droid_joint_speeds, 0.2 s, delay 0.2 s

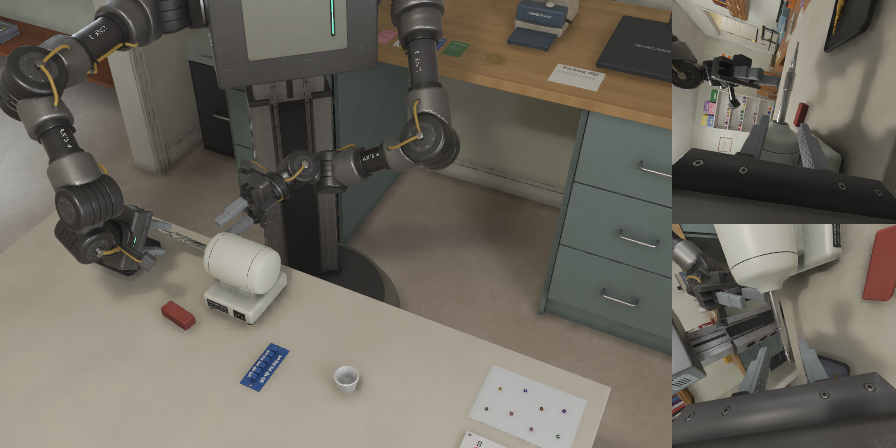R joints 97 40 -131 77 -72 62 -111, 434 -337 932, -57 51 -64, 48 -43 -77, 40. L joints 56 -2 -125 100 52 -41 -42, 402 -213 903, 54 -82 -17, -13 12 -99, 40. Torso joints 757. Base. Camera 1548 -199 1876, -74 14 -66, 21 98 -3

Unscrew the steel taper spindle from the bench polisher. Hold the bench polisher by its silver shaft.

[-0.13, 0.14, 0.24, 0.26, 0.11, -0.25, 0.27, 0.75, 0.01, -0.11, 0.09, -0.25, -0.24, 0.04, 0.23, 0.75, 0.000, 0.000, 0.000, 0.00]
